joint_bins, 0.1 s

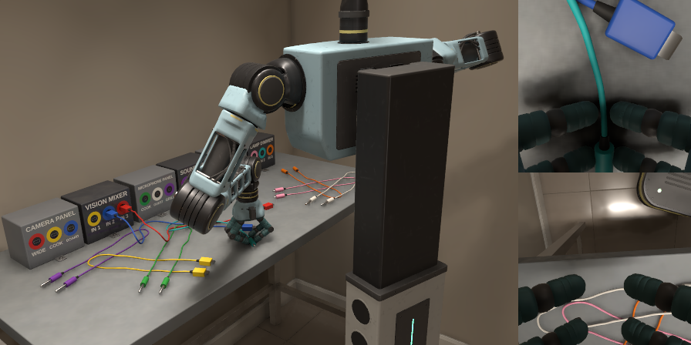R joints 28 95 -51 127 79 -69 -69, 331 -369 140, 0 0 -100, -26 97 0, 24, tips 19 -20 109, 19 20 109, -19 20 109, -19 -20 109. L joints 0 36 -45 119 25 -91 129, 290 149 -7, 0 0 -100, -22 -97 0, 7, tips 19 11 109, 19 -12 109, -19 -13 109, -19 13 109. Torso joints 836. Base. Camera -801 770 641, 81 -49 -33, -53 -85 -4

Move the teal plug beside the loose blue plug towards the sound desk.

128 128 128 128 128 128 128 55 128 128 128 128 128 128 128 128 128 128 128 128 128 127 128 127 128 128 128 0 128 127 128 128 129 128 128 128 128 128 128 128 128 128 128 128
